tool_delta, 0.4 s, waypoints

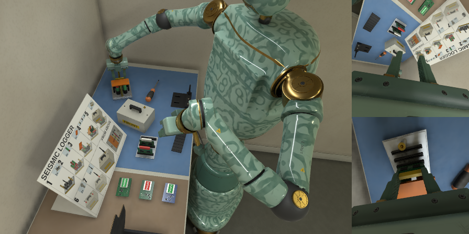R -275 951 1117, 1 100 -2, 97 0 24, 47. L 4 648 500, -40 85 35, -89 -26 -38, 34. Base. Camera 1040, 4 75 66, 100 -5 0

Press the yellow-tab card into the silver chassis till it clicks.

R500501505500502500491 L499501501500500500500 B500500500
